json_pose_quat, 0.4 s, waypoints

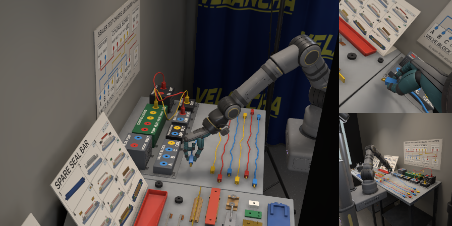R 510 300 73, 3 22 -97, 99 12 6, 3, tips 13 28 104, 13 50 105, 6 38 53. Base. Camera 341 1757 969, 15 -88 -44, -98 -19 3
{"arm": {"position": [0.510, 0.300, 0.073], "rotation": [0.063, -0.658, -0.744, -0.095], "gripper": 0.003, "thumb": [0.013, 0.028, 0.104], "index": [0.013, 0.050, 0.105], "middle": [0.006, 0.038, 0.053]}, "base": [0.000, 0.000, 0.000]}

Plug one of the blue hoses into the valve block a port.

{"arm": {"position": [0.546, 0.302, 0.093], "rotation": [-0.079, -0.629, -0.773, 0.023], "gripper": 0.000, "thumb": [0.016, 0.050, 0.095], "index": [0.018, 0.028, 0.095]}}
